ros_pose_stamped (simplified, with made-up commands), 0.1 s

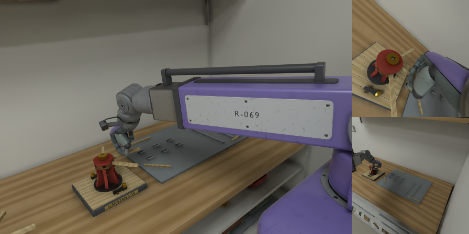R 656 170 92, -9 0 -100, 100 -1 -9, 0, tips 18 39 103, 19 57 103, 7 32 70, -8 29 64, -17 31 56. Base. Camera -27 439 498, 76 -54 -37, -60 -79 -7
pose: {position: {x: 0.6559, y: 0.1702, z: 0.0921}, orientation: {x: -0.709, y: -0.704, z: 0.031, w: 0.033}}
gripper: {position: 0.0000}
thumb: {thumb_x: 0.0176, thumb_y: 0.0390, thumb_z: 0.1027}
index: {index_x: 0.0191, index_y: 0.0569, index_z: 0.1035}
middle: {middle_x: 0.0071, middle_y: 0.0323, middle_z: 0.0699}
ring: {ring_x: -0.0080, ring_y: 0.0287, ring_z: 0.0641}
little: {little_x: -0.0170, little_y: 0.0312, little_z: 0.0564}
base: {forward: 0.0000, left: 0.0000, turn_left: 0.000}

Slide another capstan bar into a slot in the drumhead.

pose: {position: {x: 0.6539, y: 0.1809, z: 0.0906}, orientation: {x: -0.715, y: -0.698, z: 0.031, w: 0.033}}
gripper: {position: 0.0004}
thumb: {thumb_x: 0.0185, thumb_y: 0.0430, thumb_z: 0.1005}
index: {index_x: 0.0200, index_y: 0.0521, index_z: 0.1016}
middle: {middle_x: 0.0070, middle_y: 0.0323, middle_z: 0.0698}
ring: {ring_x: -0.0082, ring_y: 0.0288, ring_z: 0.0623}
little: {little_x: -0.0165, little_y: 0.0312, little_z: 0.0573}
base: {forward: 0.0001, left: -0.0001, turn_left: 0.000}
